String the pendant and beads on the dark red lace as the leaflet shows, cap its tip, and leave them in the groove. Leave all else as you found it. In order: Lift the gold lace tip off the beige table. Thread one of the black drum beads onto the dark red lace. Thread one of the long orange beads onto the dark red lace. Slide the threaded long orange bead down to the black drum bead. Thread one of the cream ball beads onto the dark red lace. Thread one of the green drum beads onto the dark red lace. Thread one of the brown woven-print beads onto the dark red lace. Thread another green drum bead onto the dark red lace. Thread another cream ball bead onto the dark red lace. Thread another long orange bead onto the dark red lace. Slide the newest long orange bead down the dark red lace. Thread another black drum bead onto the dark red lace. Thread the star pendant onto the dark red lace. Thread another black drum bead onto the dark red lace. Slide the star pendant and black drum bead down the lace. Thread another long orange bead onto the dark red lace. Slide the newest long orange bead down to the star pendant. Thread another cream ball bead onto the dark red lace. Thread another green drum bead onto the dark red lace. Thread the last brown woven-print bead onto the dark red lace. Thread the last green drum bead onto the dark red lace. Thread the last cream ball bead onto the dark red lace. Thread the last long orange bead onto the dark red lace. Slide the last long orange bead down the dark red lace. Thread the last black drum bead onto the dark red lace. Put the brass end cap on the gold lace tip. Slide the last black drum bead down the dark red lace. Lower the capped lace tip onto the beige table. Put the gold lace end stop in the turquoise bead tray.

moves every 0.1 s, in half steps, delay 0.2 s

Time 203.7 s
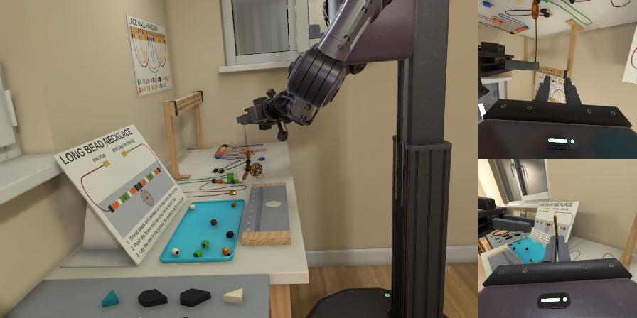C514 R500549580422500437437501578004e617505641 L498545559438529573424501435026e537508434

R512494499 L457554388471498473500e511434449
R512492497 L457554386471498473500e508444463
L457554386471498473500e504456476
L457554386471498473500e497464486
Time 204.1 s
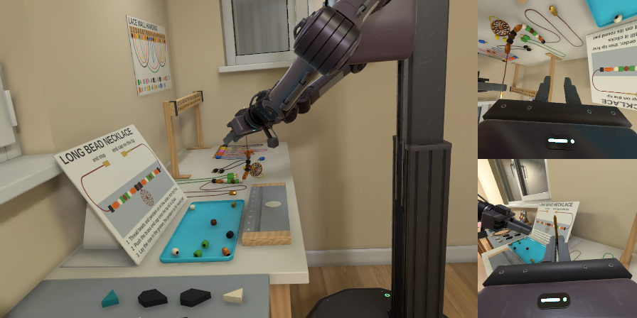C514 R501548580422500437437501578004e618504642 L488558534445556563426503433026e540492419

L457554386471496473500e489472495
L457554386471496473500e482480504
L459552385471498473500
L461550385471498473500
